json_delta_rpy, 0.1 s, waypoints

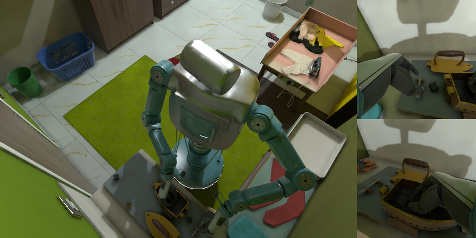R 466 62 69, 11 57 -82, 98 -19 0, 14, tips 15 27 124, 16 67 125, 7 45 62. L 483 232 123, 17 -54 -82, -96 -29 0, 22, tips 15 -21 124, 15 -73 126, 6 -43 75. Base. Camera 621 179 1274, -42 -25 -87, -52 86 1

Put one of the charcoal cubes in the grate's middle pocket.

{"right": {"position": {"x": 0.3, "y": -0.5, "z": 2.3}, "grip": 0.15, "thumb": {"thumb_x": 0.0, "thumb_y": -0.7, "thumb_z": 0.0}, "index": {"index_x": 0.4, "index_y": 0.3, "index_z": -0.1}, "middle": {"middle_x": 0.0, "middle_y": 0.0, "middle_z": -0.1}}, "left": {"position": {"x": -0.5, "y": 0.4, "z": 0.9}, "rotation": {"roll": -0.1, "pitch": 0.1, "yaw": -0.2}, "thumb": {"thumb_x": 0.1, "thumb_y": 0.2, "thumb_z": 0.0}, "index": {"index_x": -0.3, "index_y": -0.1, "index_z": -0.2}, "middle": {"middle_x": -0.1, "middle_y": 0.0, "middle_z": -0.4}}, "base": {"forward": 0.4, "left": 0.4, "turn_left": 0.0}}
